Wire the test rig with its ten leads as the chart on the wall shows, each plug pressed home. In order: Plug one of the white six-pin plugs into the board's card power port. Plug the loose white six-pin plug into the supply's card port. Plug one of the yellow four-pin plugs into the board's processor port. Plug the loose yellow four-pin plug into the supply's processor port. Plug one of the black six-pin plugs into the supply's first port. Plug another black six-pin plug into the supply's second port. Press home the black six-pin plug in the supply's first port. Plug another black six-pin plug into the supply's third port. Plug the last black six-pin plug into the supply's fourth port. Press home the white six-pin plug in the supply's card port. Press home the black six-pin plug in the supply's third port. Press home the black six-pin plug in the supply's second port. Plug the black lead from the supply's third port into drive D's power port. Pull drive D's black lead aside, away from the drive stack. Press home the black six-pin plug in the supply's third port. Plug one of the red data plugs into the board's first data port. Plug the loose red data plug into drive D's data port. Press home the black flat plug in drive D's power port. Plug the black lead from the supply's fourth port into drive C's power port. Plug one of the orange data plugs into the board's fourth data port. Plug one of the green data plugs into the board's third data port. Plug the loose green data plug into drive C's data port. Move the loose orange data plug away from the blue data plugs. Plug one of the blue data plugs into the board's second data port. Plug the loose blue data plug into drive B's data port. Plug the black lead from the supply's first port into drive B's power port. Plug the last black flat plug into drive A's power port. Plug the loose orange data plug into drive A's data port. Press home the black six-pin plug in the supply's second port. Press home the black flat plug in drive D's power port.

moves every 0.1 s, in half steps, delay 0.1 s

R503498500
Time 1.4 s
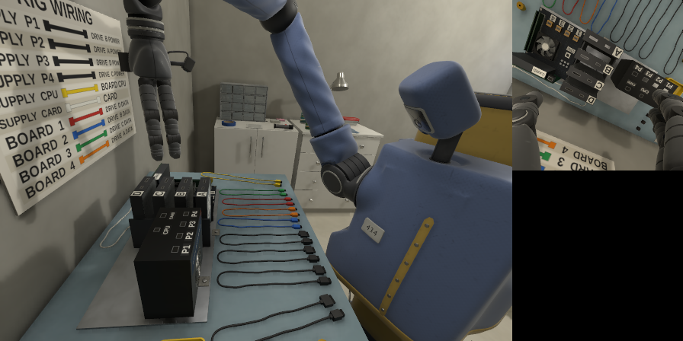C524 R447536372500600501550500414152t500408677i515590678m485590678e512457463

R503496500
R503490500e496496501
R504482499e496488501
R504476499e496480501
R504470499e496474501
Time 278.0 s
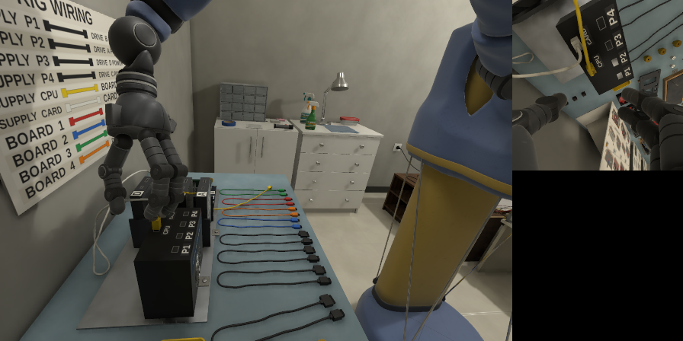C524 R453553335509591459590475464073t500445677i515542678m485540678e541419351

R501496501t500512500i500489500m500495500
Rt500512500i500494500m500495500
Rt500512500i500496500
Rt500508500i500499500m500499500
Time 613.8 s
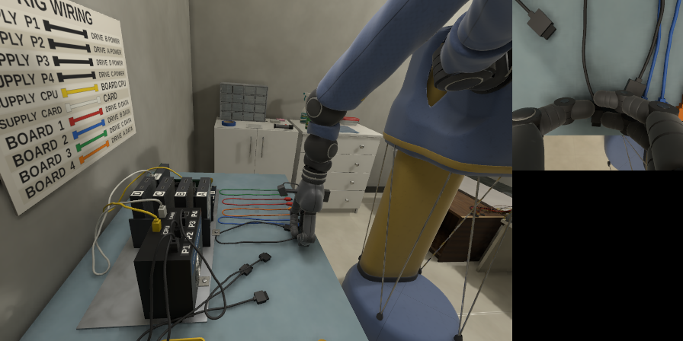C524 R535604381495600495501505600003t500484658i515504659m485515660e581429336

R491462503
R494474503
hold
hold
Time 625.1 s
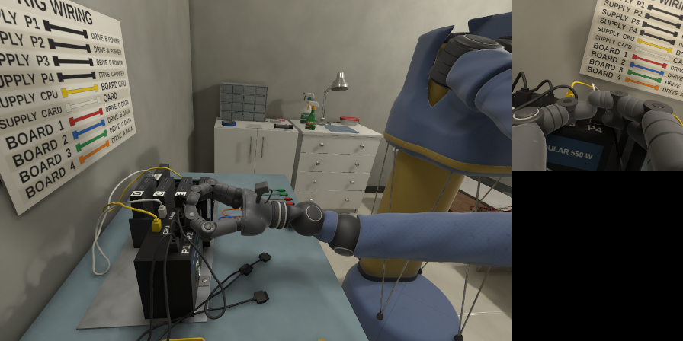C524 R466565354402486489492479598000t500487658i515498657m485517663e643542316

R496504504500498497500
R497504503500498497500
R497504503499498496500
R497506503499498496500
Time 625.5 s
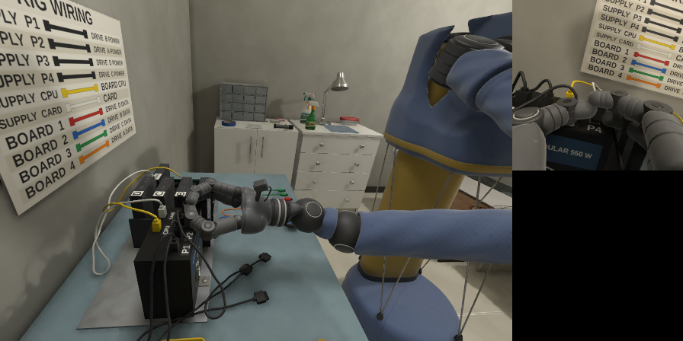C524 R466565354401490489491480598000t500487658i515498657m485517663e643541315

R497506506
R499506504499500499500
hold
hold
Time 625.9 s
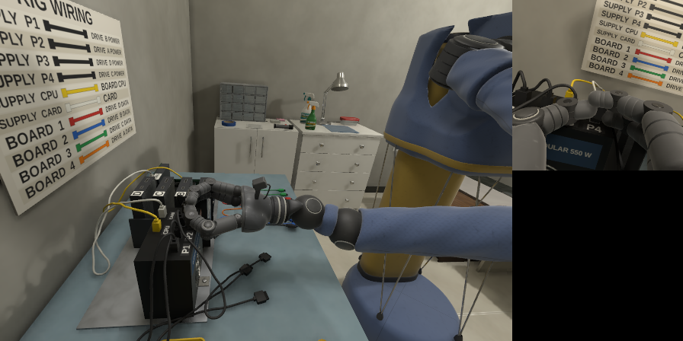C524 R465565354401492488490480598000t500488658i515498657m485517663e643539315

R497506503497500500500
R499506501496500499500
R500506503496500496500
R500506503494500497500t500514491m500481490
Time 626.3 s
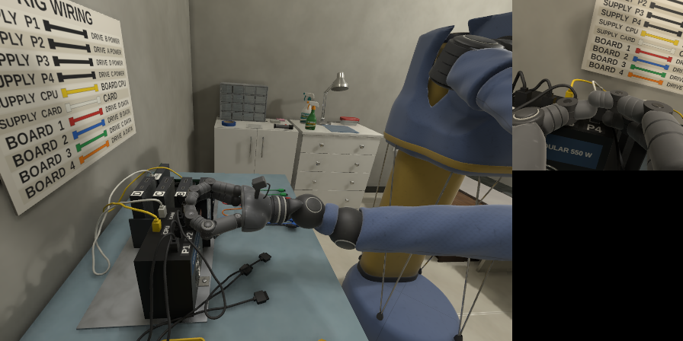C524 R465565354401493488489481598000t500488658i515498657m485517663e643538314

R499506501494500497500
hold
R499508501
hold
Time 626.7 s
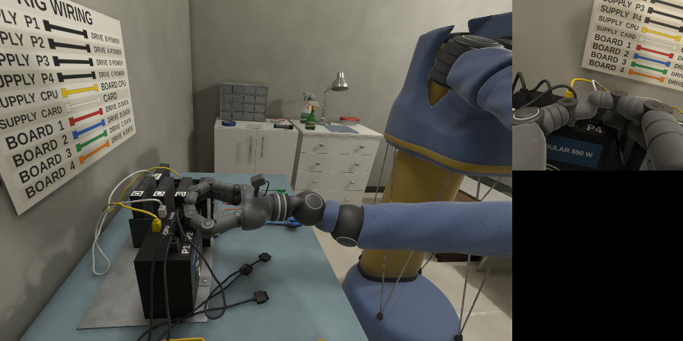C524 R465565354401496488489483598000t500488658i515498657m485517663e643536314

hold
R500506503
R500504503
R499504504
R500504506
Re492500500
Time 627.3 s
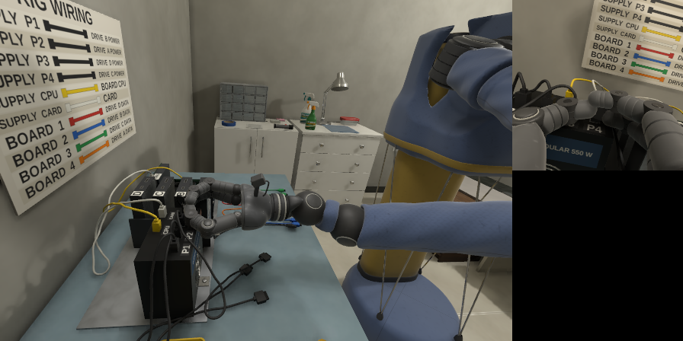C524 R465565354401496488489483598000t500488658i515498657m485517663e643536314

R499506504
R500508503
hold
R500510503
hold
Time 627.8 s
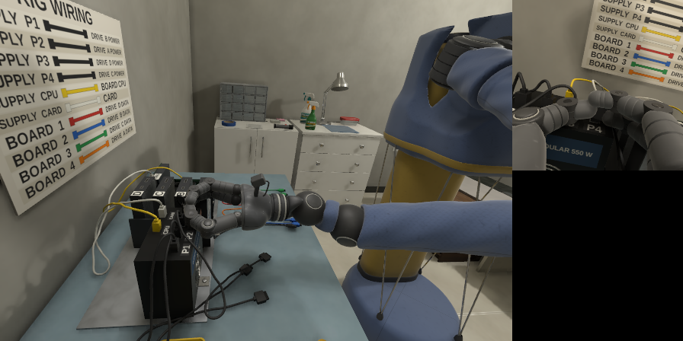C524 R465565354401496488489483598000t500488658i515498657m485517663e642535313

hold
R499508504496498496500
R500506503497496491500
R500504503497496491500
R500504503497496491500
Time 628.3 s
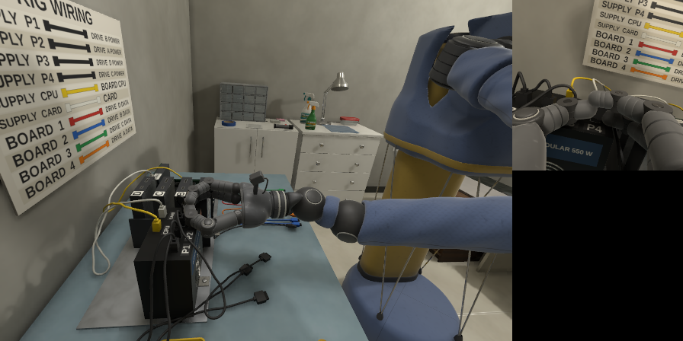C524 R465565354401500486487483598000t500488658i515498657m485517663e642534313

R500502503499496490500
R500502503500496492500
R500504503500496492500
R500504503500498492500
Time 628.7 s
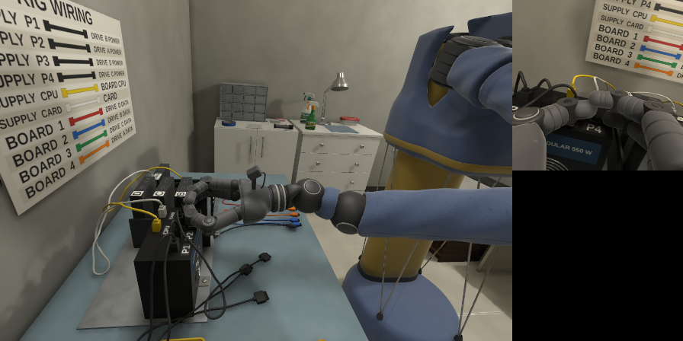C524 R465566354402507484483484597000t500488658i515498657m485517663e641530311

hold
R503506503
R501506504499500499500
R501506504
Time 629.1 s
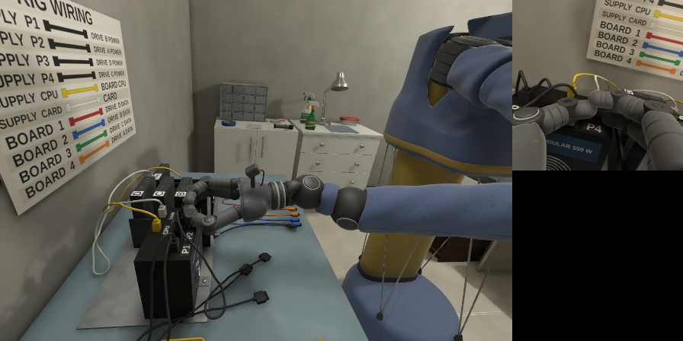C524 R465566354402510483482484597000t500488658i515498657m485517663e641528311

hold
R500506503
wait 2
R500504503t500507496i500497498m500490495
R501502504t500501500i500499500m500499500
Rt500498500i500502500m500501500
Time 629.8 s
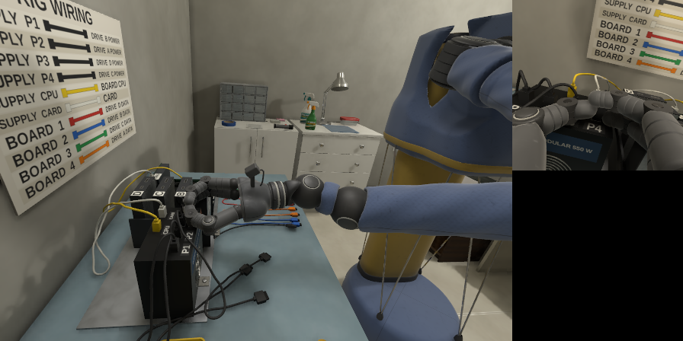C524 R465566354402510483482484597000t500488658i515498657m485517663e641527311

R503500503t500497500i500503500m500503500
R513498504t500496500i500504500m500505500e504496499
R524494507t500491501i500513501m500508499e513496499
R535486510t500485501i500523502m500514497e523494497
